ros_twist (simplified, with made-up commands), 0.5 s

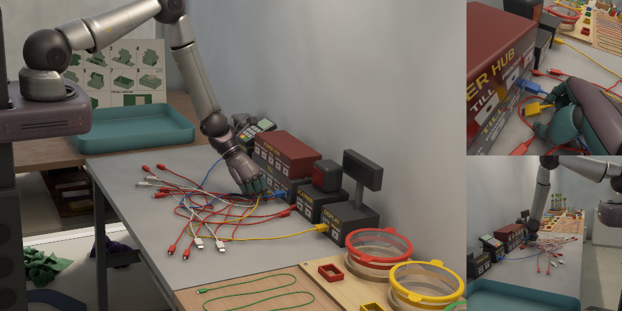R 608 -114 15, 42 1 -91, 2 -100 0, 13, tips 16 28 124, 16 68 125, 7 45 63, -10 43 56, -22 42 51. Base. Camera -226 -1654 799, 41 84 -36, 91 -42 4

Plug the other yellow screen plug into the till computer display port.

twist: {linear: {x: 0.000, y: 0.000, z: 0.000}, angular: {x: 0.00, y: 0.00, z: 0.00}}
gripper: {position: 0.018}
thumb: {thumb_x: 0.000, thumb_y: -0.002, thumb_z: 0.000}
index: {index_x: 0.000, index_y: 0.002, index_z: 0.000}
middle: {middle_x: 0.000, middle_y: 0.000, middle_z: 0.000}
ring: {ring_x: 0.000, ring_y: 0.000, ring_z: 0.000}
little: {little_x: 0.000, little_y: 0.000, little_z: 0.000}
cmd_vel: {linear: {x: 0.000, y: 0.000}, angular: {z: 0.000}}
